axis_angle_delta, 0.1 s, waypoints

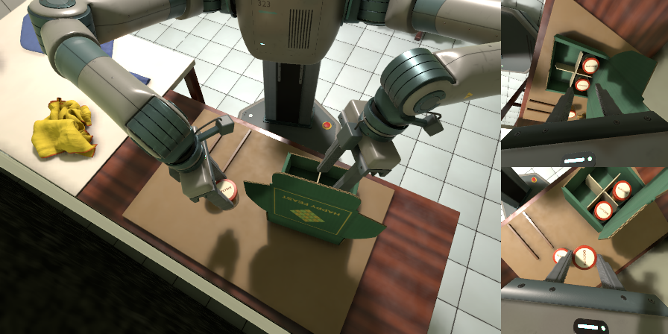R 632 -53 144, -7 20 -98, 89 46 3, 58. L 583 166 180, 19 -29 -94, 93 35 8, 54. Camera 864 106 746, -44 -17 -88, -22 97 -7

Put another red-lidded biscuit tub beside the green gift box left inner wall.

right position: -6.9 3.6 2.0; rotation: -0.29 0.96 0.08 0.6; gripper: 5.6
left position: 0.9 5.3 6.0; rotation: 0.57 0.18 -0.80 15.1; gripper: 2.3
